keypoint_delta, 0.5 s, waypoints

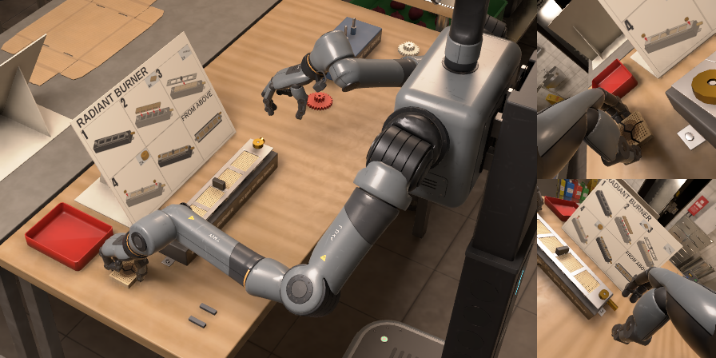R 43 1288 1606, -1 100 1, -94 -1 34, 51, tips 16 13 123, 27 80 125, 6 80 124, -13 40 66. L -310 1441 1237, 0 100 0, 83 1 -55, 49, tips 17 -13 123, 26 -79 125, 6 -78 125, -13 -40 62. Camera 2277, 0 69 73, 100 0 0

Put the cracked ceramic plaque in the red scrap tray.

R500500500504500499496500502t501500501i500500500m500500499r500500500 L500491500487499509512500492t501487499i500506500m500507499r500500496
